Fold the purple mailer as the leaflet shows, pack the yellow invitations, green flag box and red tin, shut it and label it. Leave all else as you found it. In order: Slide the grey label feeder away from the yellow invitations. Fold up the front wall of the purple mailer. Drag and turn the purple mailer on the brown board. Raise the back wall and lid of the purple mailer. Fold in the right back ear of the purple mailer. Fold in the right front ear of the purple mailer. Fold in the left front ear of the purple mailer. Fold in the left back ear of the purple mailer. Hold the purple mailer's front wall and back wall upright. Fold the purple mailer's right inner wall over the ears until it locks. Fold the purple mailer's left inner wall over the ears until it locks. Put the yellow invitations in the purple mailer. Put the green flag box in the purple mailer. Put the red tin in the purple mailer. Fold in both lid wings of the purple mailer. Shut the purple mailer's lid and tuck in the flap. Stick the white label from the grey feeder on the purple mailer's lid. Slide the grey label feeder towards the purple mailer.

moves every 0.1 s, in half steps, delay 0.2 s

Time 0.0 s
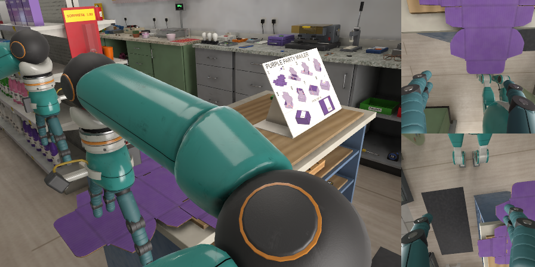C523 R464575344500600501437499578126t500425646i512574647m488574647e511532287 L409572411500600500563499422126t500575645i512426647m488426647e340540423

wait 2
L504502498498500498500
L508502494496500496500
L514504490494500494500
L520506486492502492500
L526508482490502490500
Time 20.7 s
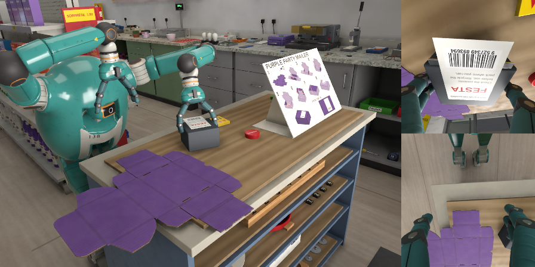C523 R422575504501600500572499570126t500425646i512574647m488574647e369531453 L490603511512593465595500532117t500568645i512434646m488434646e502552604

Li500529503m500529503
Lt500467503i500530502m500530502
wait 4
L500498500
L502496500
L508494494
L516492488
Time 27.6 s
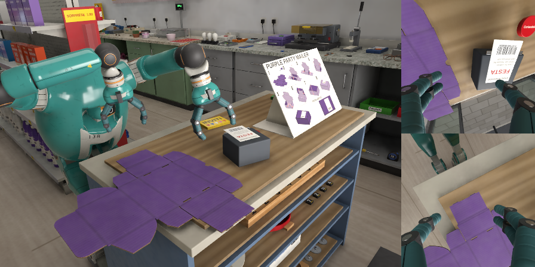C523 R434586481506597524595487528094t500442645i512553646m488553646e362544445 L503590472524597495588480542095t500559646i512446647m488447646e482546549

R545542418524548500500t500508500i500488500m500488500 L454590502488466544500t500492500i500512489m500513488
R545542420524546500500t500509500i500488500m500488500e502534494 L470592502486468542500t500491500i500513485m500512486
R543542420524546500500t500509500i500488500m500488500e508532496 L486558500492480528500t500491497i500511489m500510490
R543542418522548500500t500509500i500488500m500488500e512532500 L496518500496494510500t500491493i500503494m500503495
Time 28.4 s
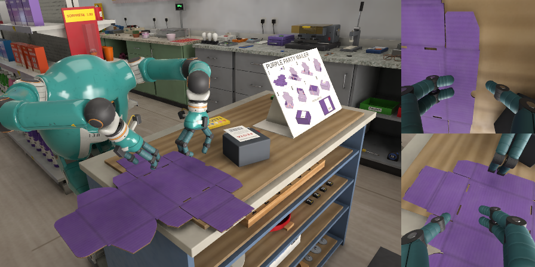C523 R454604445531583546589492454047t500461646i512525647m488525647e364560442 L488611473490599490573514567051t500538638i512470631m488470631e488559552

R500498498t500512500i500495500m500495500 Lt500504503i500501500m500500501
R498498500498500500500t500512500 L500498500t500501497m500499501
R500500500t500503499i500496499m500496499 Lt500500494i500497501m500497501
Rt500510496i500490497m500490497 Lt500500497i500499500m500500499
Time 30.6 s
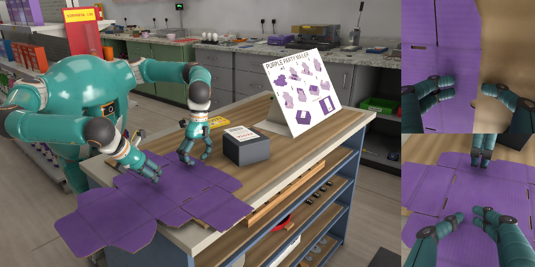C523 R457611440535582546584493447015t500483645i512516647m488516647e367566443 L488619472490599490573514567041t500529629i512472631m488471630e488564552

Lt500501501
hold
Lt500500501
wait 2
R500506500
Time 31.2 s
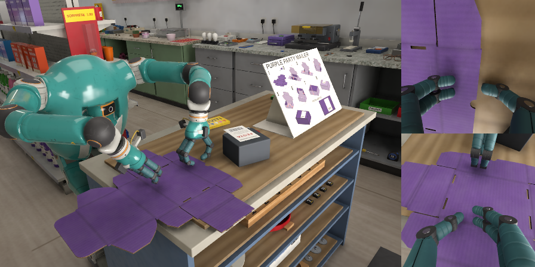C523 R457611440535581546584493447015t500483645i512516647m488516647e367566443 L488619472490599490573514567041t500530629i512472631m488471630e488564552

R500516500 L498502500
R500522500 L496502498
R502522500
R500520500m500501500
R498520500m500502501
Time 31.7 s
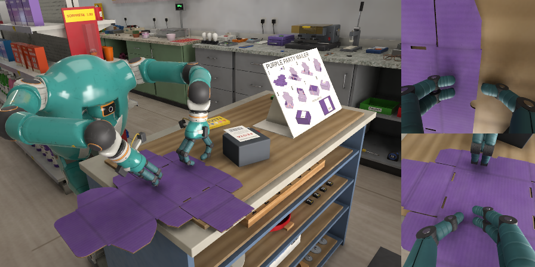C523 R457613440536581546584493447014t500483645i512516647m488515646e367567443 L487619472490599490573514567041t500530629i512472631m488471630e488564552

Rm500503502
hold
Rm500504503
hold
Lt500501501
R496520500m500505504 L500502498
R498524500
R498526500m500506504 L498502496
R496530500 L496504494
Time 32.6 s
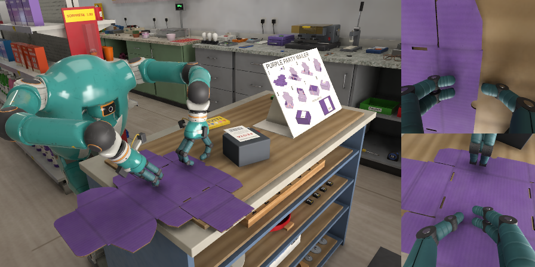C523 R457613440537581545584492447014t500483645i512516647m488514645e367567442 L487619472490599490573514567041t500530630i512472631m488471630e488564551

Rm500508504 L494504492
R496530502m500508505 L492504490t500499500
Rm500509505 L492504488500500502500
L494504488
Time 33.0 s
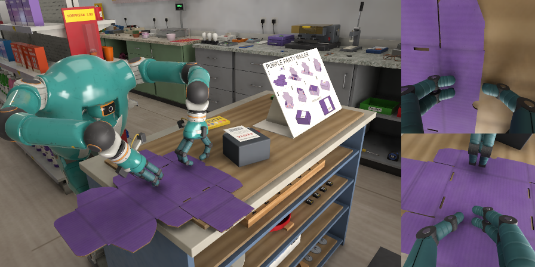C523 R457613440537581545584491447014t500483645i512516647m488513645e367568442 L486619471490599490573514567043t500531630i512472631m488471630e487564551

Rm500510505 L494504490t500497500
hold
L496504492t500495499
Rm500511505 Lt500494499
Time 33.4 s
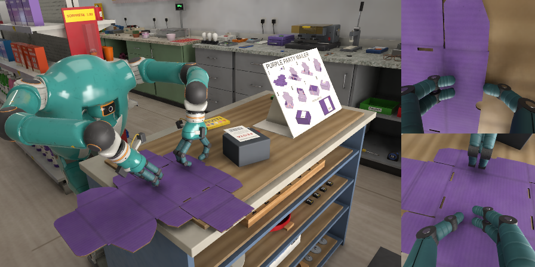C523 R457613440537581545584491447014t500483645i512516647m488514645e367568442 L485618470490599491573513567045t500533630i512472631m488471630e486564550

hold
Rm500512506 Lt500493498
Lt500492498
Rm500513506 L494502490
L492498488t500491498
Rm500514505 L490492486
L490488486t500490497
Rm500515506 L488482486t500489496
L488478484t500488496
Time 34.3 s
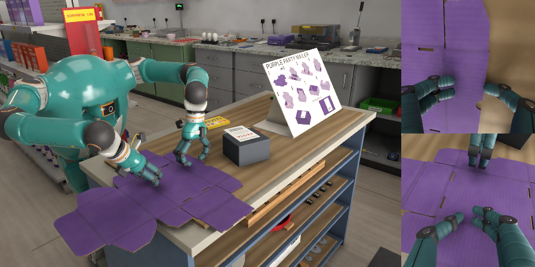C523 R457613440537581545584491447014t500483645i512516647m488514646e366568442 L485618470490599491572513568045t500534631i512472631m488471630e486564549

Rm500516506 L486476482t500487495
L482476480t500486495
L480476478t500485494
Rm500517506 L478478476t500484494
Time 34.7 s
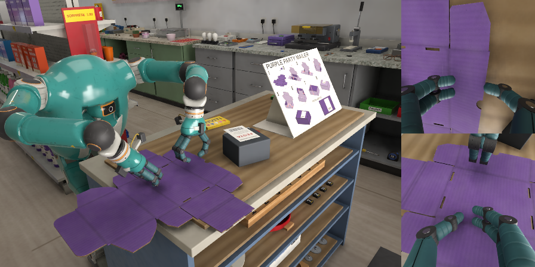C523 R457613440537581545584491447014t500483645i512516647m488514646e366567442 L485613470490599491572513568046t500534631i512472631m488471630e485561548

R500532502 L478482474t500483493
Rm500518505 L478488474t500483493
L480494478t500483494
L486500482
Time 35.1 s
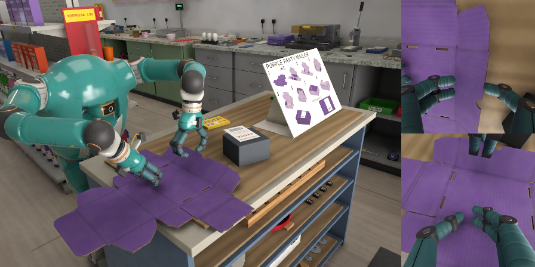C523 R457613440537581545584491447014t500483645i512516647m488514646e366568442 L483608468491599491572513568044t500533629i512472631m488471630e483559546

Rm500518506 L498504494
R500532500m500518506 L510504506t500493501
L524516518496500506500t500498503
Rm500519506 L536534528492500508500t500505504
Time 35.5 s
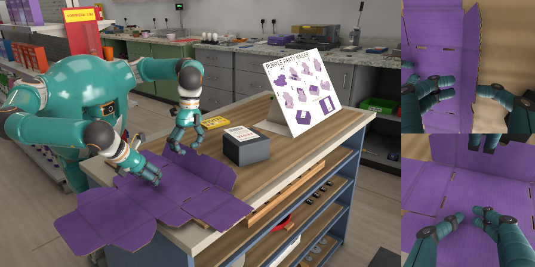C523 R457613440537581545584491447014t500483645i512516647m488515646e366568442 L482606467490599491573514567031t500520624i512472631m488471630e483558547

L534542526494500508500t500511504e532520540
L520538512496500504500t500511503
L506532502498500502500
Rm500520506 L502532500
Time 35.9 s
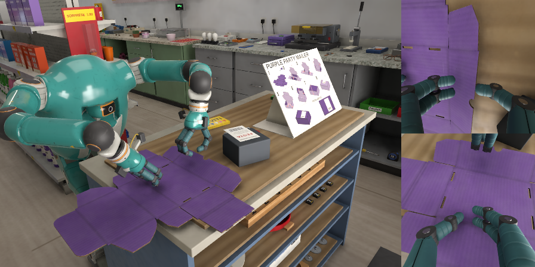C523 R457613440537581545584491447014t500483645i512516647m488515646e366567442 L488612472485598487572520566036t500524628i512472631m488471630e490562554

L504522498
hold
hold
Rm500521506
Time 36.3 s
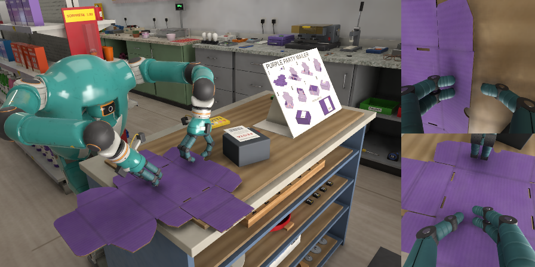C523 R457613440537581545584491447014t500483645i512516647m488515646e366568442 L488617473485598486572521566041t500529629i512472630m488471630e490565555

hold
L502504496
L504508494
Rm500522506
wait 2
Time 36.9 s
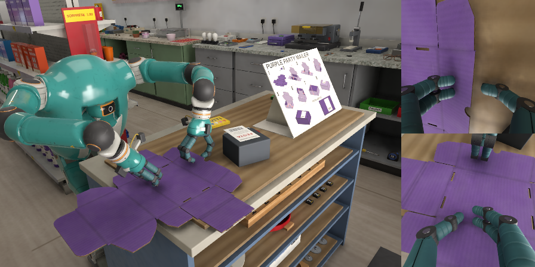C523 R457613440537581545584491447014t500483645i512516647m488515646e366568442 L488618472485598486572521566041t500529629i512472630m488471630e490565555

L490504484
L476504470
Rm500523506 L470494464
L474484468
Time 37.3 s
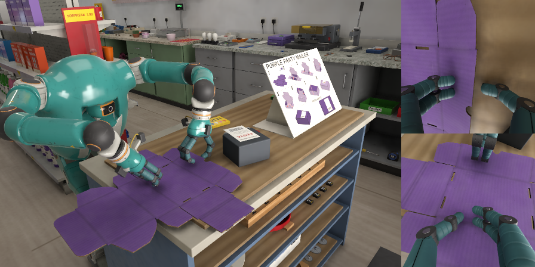C523 R457613440537581545584491447014t500483645i512516647m488515646e366567442 L486618471484598486572521566041t500529629i512471631m488471630e488565552

R500530500 L476470472498500502500
R500528500 L478462472496500504500
Rm500523506 L474462468494500508500
R502526500 L468466464490500510500
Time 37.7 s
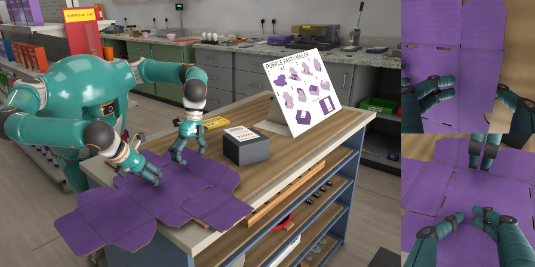C523 R457613440537581545584491447015t500483645i512516647m488515646e366567442 L480613465484598485572522566043t500531630i512471631m488471630e484563547

L462478462490500510500
Rm500524506 L458488458490502510500t500496499e480496478
L456502456490502510500t500494499e480502478
L460510460492500508500t500493499e482508482
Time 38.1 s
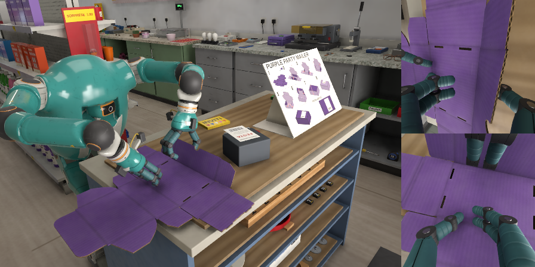C523 R457613440537581545584492447015t500483645i512516647m488515646e367567442 L474606458478595479570531565046t500534630i512471631m488471630e480561543

L472514470494500506500t500491498
L486510482t500492499
hold
hold
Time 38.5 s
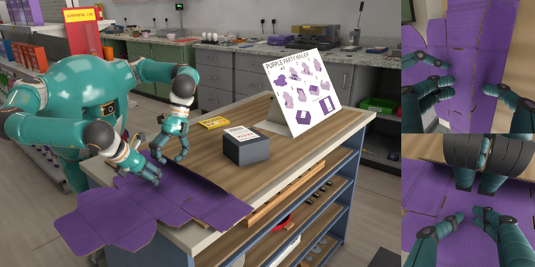C523 R457613440537581545584492447015t500483645i512516647m488516647e366567442 L467607452473593475568537563041t500530629i512471631m488471630e477563540

L498506494
hold
L498506496t500498500
L502506500502500500500
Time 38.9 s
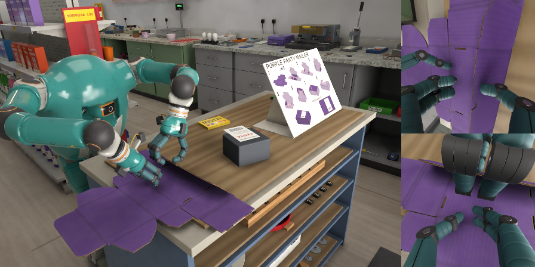C523 R457613440537581545584492447015t500483645i512516647m488516647e366567442 L467607452473593475568537563040t500528629i512471631m488471630e477563540

L510504508506500498500t500499500
L518500514508500494500t500496501i500504500m500504500
L528498520508500490500t500497501i500505500m500505500
R502526500 L532500524510500490500t500503501i500505500
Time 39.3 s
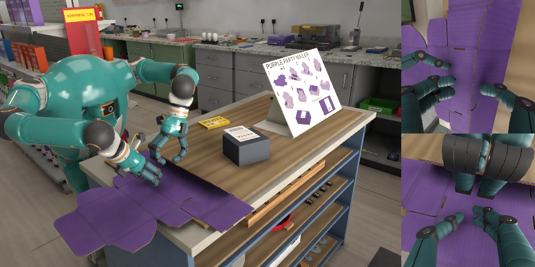C523 R457613440537581545584492447015t500483645i512516647m488516647e366567442 L468607453475594477569534564038t500526628i512471631m488471630e477562540

L532506526512500490500i500505500m500505500
L534510528514500488500i500505500m500505500
L534514528514500486500i500505500m500505500
L530514524512500488500i500505500m500505500
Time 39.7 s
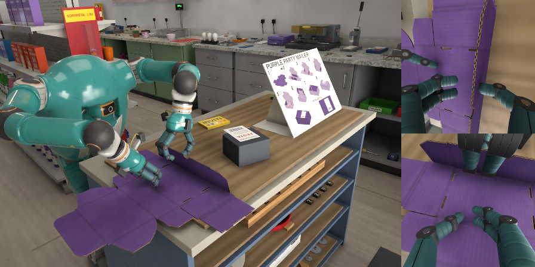C523 R457613440537581545584492447015t500483645i512516647m488516647e366567442 L473607458481597483571525566034t500527629i512476631m488476630e479560542

Rm500523505 L522510516508500492500i500505500m500505500
L512506508504500496500i500505500m500505500
L506504502i500505500m500505500
Li500505500m500505500
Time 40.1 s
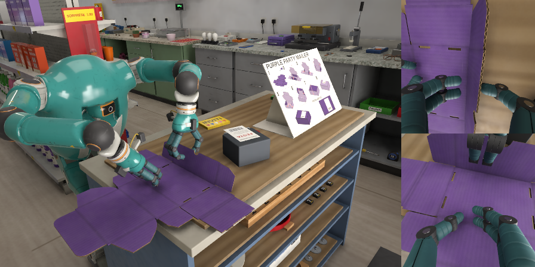C523 R457613440537581545584492447015t500483645i512516647m488516647e366567442 L480609464490599491573513567029t500529629i512483631m488483630e480560543

Li500505500m500505500
Li500505500m500505500
Li500505500m500505500
Li500505500m500505500
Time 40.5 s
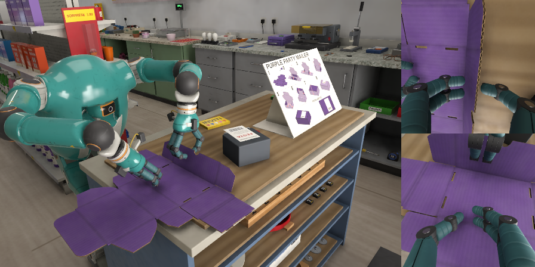C523 R457613440537581545584492447015t500483645i512516647m488516647e366567442 L480609464491599491573513567023t500529630i512488631m488488630e480560543

Lt500506502i500505500m500505500
Lt500505502i500501500m500501500
Lt500499500i500502498m500502498
Lt500498499i500502500m500502500
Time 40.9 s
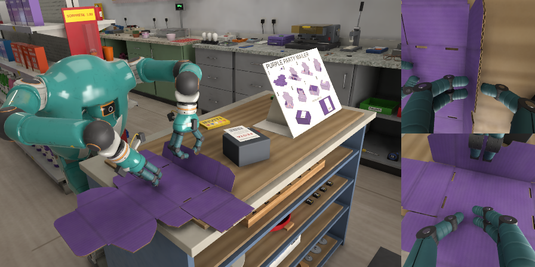C523 R457613440537581545584492447015t500483645i512516647m488516647e366567442 L480609464491599491573513567020t500531630i512494631m488494630e480560543

hold
Lt500500499
Rm500522505
hold
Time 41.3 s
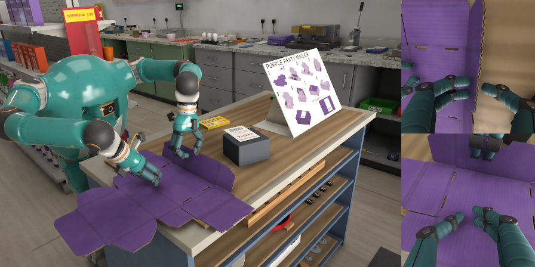C523 R457613440537581545584492447015t500483645i512516647m488516647e366567442 L480609464491599491573513567018t500531629i512496631m488496630e480560543

hold
Lt500501503i500503499m500502499
Lt500497502i500505497m500505497
Lt500500499i500499500m500500501
Rm500522504 Lt500500498i500498501m500499501
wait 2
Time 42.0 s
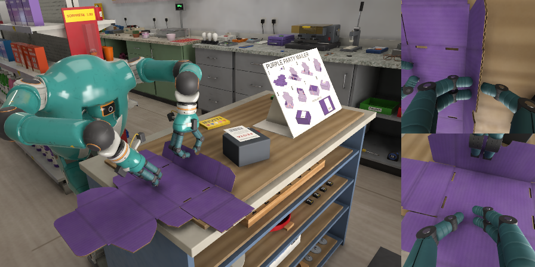C523 R457613440537581545584492447015t500483645i512516647m488516647e366567442 L480609464491599491573513567015t500530630i512497630m488498630e480560543

Lm500499500
hold
Rm500521505 Lt500501503i500502498m500502498
Lt500496502i500505497m500505497
Rm500521506 Lt500492500i500508495m500508495
hold
Lt500495498i500504498m500504498
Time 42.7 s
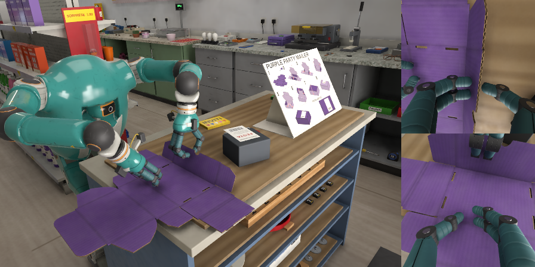C523 R457613440537581545584492447015t500483645i512516647m488517646e366568442 L480609464491599491573513567011t500528631i512500628m488500628e480560543

Lt500490494m500501500
Li500503500m500503500
Li500504500m500504500
R502504500m500521506 Lt500493496i500505499m500505499
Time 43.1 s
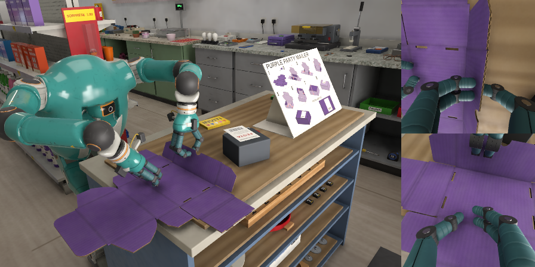C523 R457613440537581545584492447015t500483645i512516647m488516646e366568442 L480609464491599491573513567002t500522629i512503626m488503626e480560543

R502476500
R504442500m500516503 L502504500t500492496
R504412500m500492498e506454508 L496504502
R498414504m500483495e502450506 L480502510502494500500
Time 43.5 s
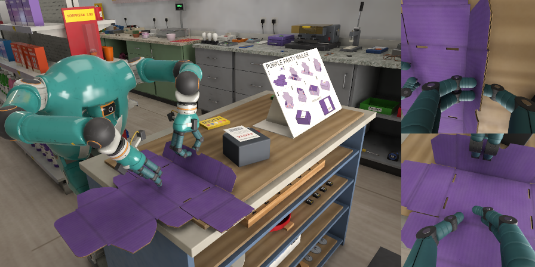C523 R457609440535582546584493447024t500483645i512516647m488534652e367567442 L480609464490599491573513567001t500522629i512504627m488504626e480560543

R494428508498500500500m500482495e500462504 L462500520502490500500e520492524
R490456516496500502500e488474500 L450500530500488500500e528490534
R488478526492500502500e478482494 L446498536500486500500
R486494532492498502500e476492492 L446500540500484500500
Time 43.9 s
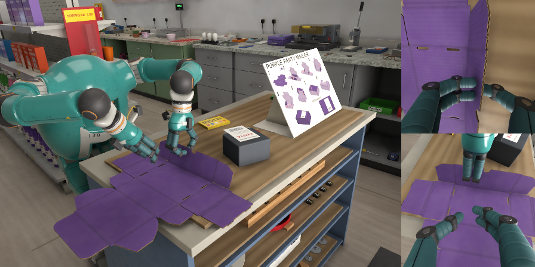C523 R456592442535582544584493447016t500483645i512516647m488518647e367556443 L473608468491599491568512572000t500522629i512504627m488505627e484558548

R484498530492498500500m500499500e474492492 L444502540500482502500
R484498530492498500500m500499500 L444502538500480502500
R484500530492498502500 L442502536502480500500
R484500532492498502500 L440502532502480500500
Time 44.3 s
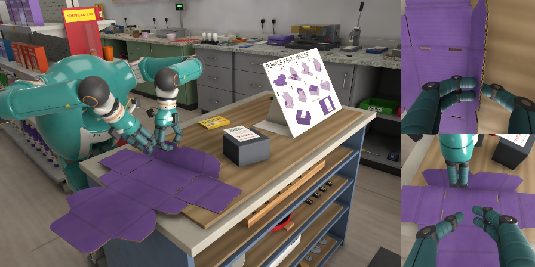C523 R453591448534585540585490448015t500483645i512516647m488517647e362554442 L463608476492599490560513579000t500522629i512504627m488505627e488557553

R486498532490500502500 L440502532500478502500
R486498530490500502500 L440502532500476502500
R484498532492498502500 L440502530500474502500e496490496
R484498530492498502500 L438502528500470500500e494486494
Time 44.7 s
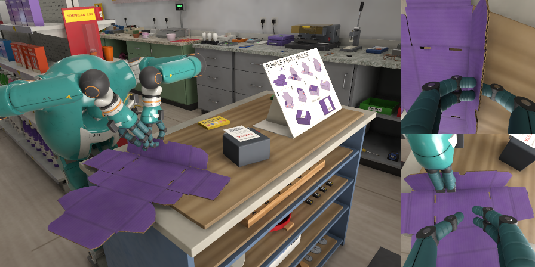C523 R449590456532589533585487450015t500483645i512516647m488516647e357552441 L449608484494599489544513589000t500522629i512505627m488505627e490555556

R484498530492498500500 L440502528502468500500i500504497m500504497e492486492
R490498522494498500500 L442502528502466502500e488488486
R496500508 L446502526500464502500e488490486
L452502524500462500500e486484486
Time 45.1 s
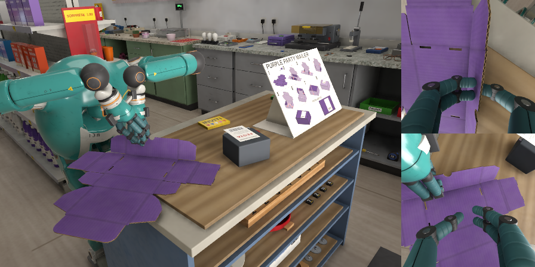C523 R446590462531591528586485452015t500483645i512516647m488516647e354549441 L436609491497599488522512597000t500522629i512505627m488504627e488552554

Re502498500 L458500522502462500500e484486486
L464500520502462502500e486488486
L470498516500460502500t500492497m500508496e490488490
L476502516500460502500t500492496i500502499m500509494
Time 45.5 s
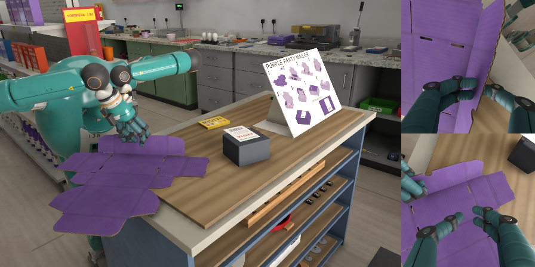C523 R446590462531591528586485452015t500483645i512516647m488516647e354549441 L427609496501599488495512599002t500522630i512506626m488501628e484549550

L482502514500460502500t500492496i500500501
L486502512502460500500
L490500512502460500500
L494502510502460502500
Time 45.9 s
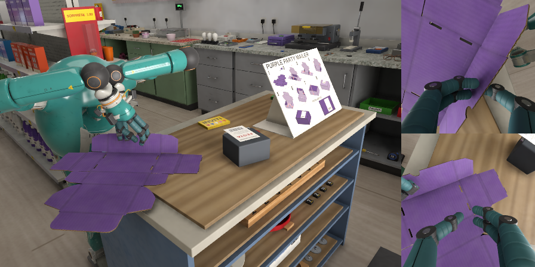C523 R446590462531591529586485452015t500483645i512516647m488516647e354549441 L423609499503599487470513595004t500524631i512508625m488499629e483548549

L500502510500458502500
L504500508500458502500
L506500508502458502500t500486492
L506500506502468502500
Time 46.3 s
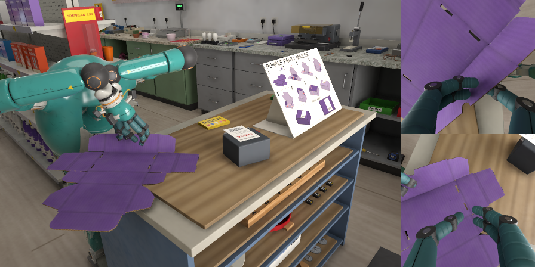C523 R446590462531591529586485452015t500483645i512516647m488516647e354549441 L422609501507599489443513581010t500529634i512507626m488497629e481546547

hold
L502502498500492502500t500483491m500510498
hold
hold
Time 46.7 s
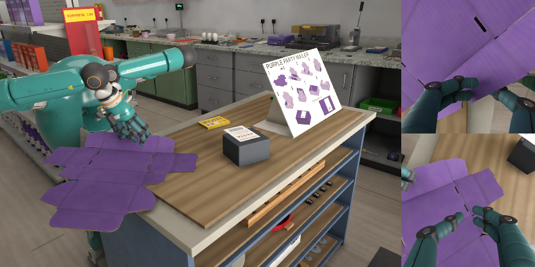C523 R446590462531591529586485452015t500483645i512516647m488516647e354549441 L423609502509599491433513573010t500530634i512507626m488499626e481545547

R502500498 L504502498 B499500500
R506500496 L506502494e502496504 B497501499
R510500492 L510502490 B495502498
R514500490 L514500488t500483490m500509499 B492502497
R516502486500498500500 L518502484 B490503497
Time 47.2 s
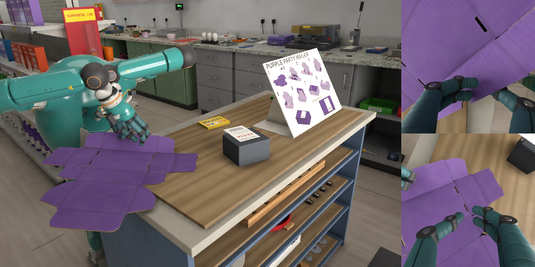C523 R446590462531591529586485451015t500483645i512516647m488516647e354549443 L423609501509599491433513573009t500530634i512507626m488499626e480545548

R518500484 L518502480500494502500 B488503497
R522500480 L522502480m500508500 B486504496
R522500480500498500500 L522502478 B486504495
R522500480 L522502478500494504500 B486504495
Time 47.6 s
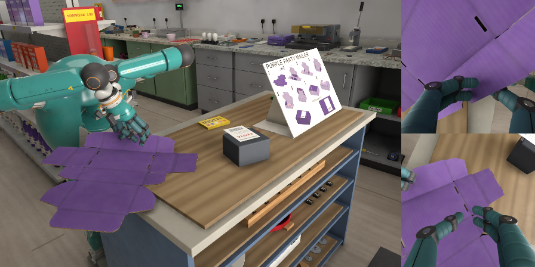C523 R447590462531591529586486451015t500483645i512516647m488516647e355550448 L423609501509599490433513573009t500529634i512507626m488499626e477545552

R522502480500498500500 L522502476 B486504496
R520502480 L520502478m500507501 B487503496
R518500482 L518502482500494502500 B488503496
R516500484 L516502482 B489503497
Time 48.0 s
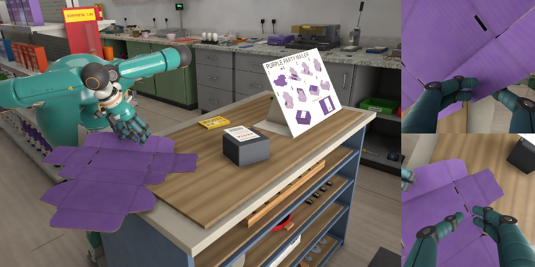C523 R446590462531591529586486451015t500483645i512516647m488516647e355551453 L423609501509599490433513573009t500529633i512507626m488500626e475546555

R514500488500498500500 L514502486 B492502498
R510500492 L510502492 B494501498
R506502494 L506504494t500483490m500506502
hold
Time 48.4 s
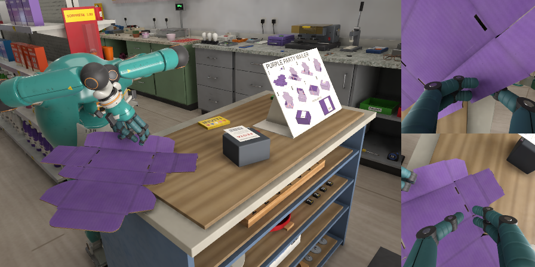C523 R446590462531591529586486451015t500483645i512516647m488516647e356551459 L423608502509599490433514573009t500529633i512507626m488499626e472547558

hold
hold
hold
R460508474508486490500t500497500i500503500m500503500 L498500496500512500500
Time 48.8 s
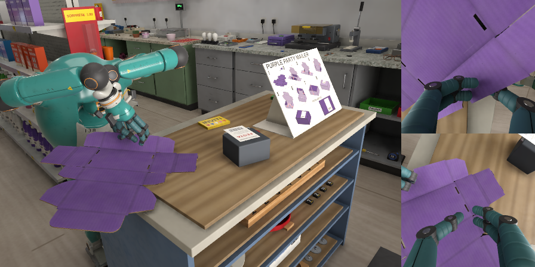C523 R446590462531591529586486452015t500483645i512516647m488516647e356552460 L423609501509599490433514573009t500529633i512507626m488499626e472547558

R418514447516472478500t500488500i500512500m500511500 L496502490500526500500t500483489m500505503
R398514435520466472500t500488500m500512500 L494502486502530502500
R398506441518466472500m500509500e418532481 L494502486502528504500
R398496447516468472500e426522489 L496502490500528504500
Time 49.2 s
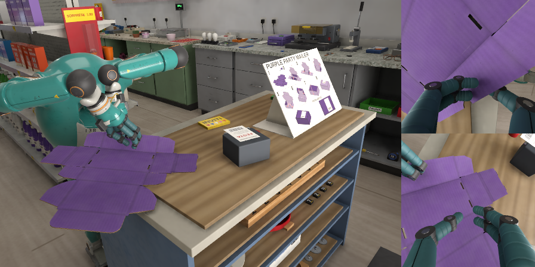C523 R435592455536584540590479462026t500477646i512521647m488521647e342558455 L422609500509599489443514581006t500527632i512507626m488501625e471548557

R398488451512470470500e430518494 L496502490500530502500m500502506
R396486453508472466500e428516498 L496502488500530502500
R396492453502474462500e432514498 L496504488502528504500
R400504451494476458500e432514502 L498502490502528504500
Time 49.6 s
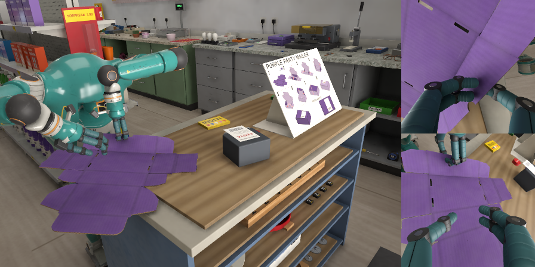C523 R412590444543571556590461481039t500471645i512527647m488528647e325562453 L421608497507599488463514592004t500526632i512507626m488503625e471549556

R408516449486478456500 L498500488500530502500m500498507
R422544445478482456500 L496502488500530502500
R438568442472486458500 L496504488502530502500
R454584440470488462500 L496506488502530502500
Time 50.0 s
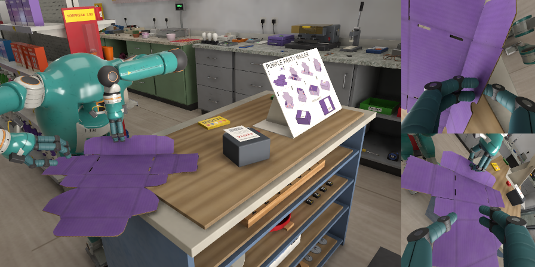C523 R391592433553560560575434499039t500471645i512527647m488528647e311566455 L420609495503599487485513598002t500524631i512507626m488504625e471551556

R466592442468490468500 L496508486500526502500
R476598446468490472500 L498506492500516502500t500491494i500503500m500506495
R480592450470490478500
R490558470482494488500 Lt500493496i500506498
